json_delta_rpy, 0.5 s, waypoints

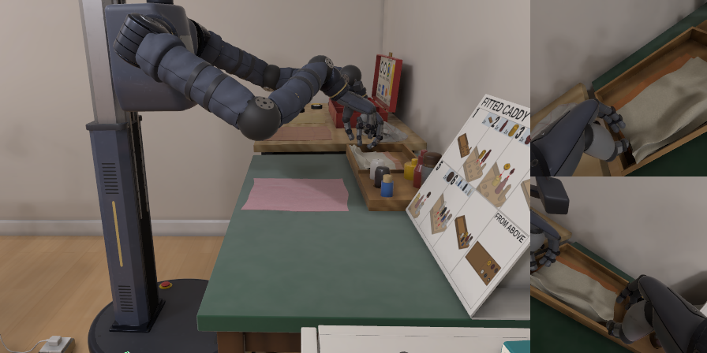R 593 -8 870, 6 12 -99, 100 3 7, 21, tips 15 22 124, 15 72 125, 6 43 74, -10 40 66, -21 39 60. L 631 209 796, -25 -11 -96, -97 -3 26, 17, tips 15 -31 125, 24 -63 125, 6 -63 126, -10 -40 66, -22 -39 60. Base. Camera 453 -1313 1150, -10 95 -29, 100 9 -3

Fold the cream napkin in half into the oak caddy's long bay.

{"right": {"thumb": {"thumb_x": 0.0, "thumb_y": 0.1, "thumb_z": 0.0}, "index": {"index_x": -0.2, "index_y": -0.1, "index_z": -0.1}, "middle": {"middle_x": 0.2, "middle_y": 0.3, "middle_z": -0.1}, "ring": {"ring_x": 0.0, "ring_y": 0.2, "ring_z": -0.2}, "little": {"little_x": 0.3, "little_y": -0.1, "little_z": 0.1}}, "left": {"position": {"x": 0.2, "y": -0.2, "z": 0.0}, "grip": 0.06, "thumb": {"thumb_x": 0.1, "thumb_y": 0.1, "thumb_z": 0.0}, "index": {"index_x": -3.3, "index_y": 24.8, "index_z": -11.6}, "middle": {"middle_x": 0.0, "middle_y": -0.4, "middle_z": 0.1}, "ring": {"ring_x": 0.0, "ring_y": 0.0, "ring_z": 0.1}, "little": {"little_x": 0.2, "little_y": 0.0, "little_z": 0.1}}}
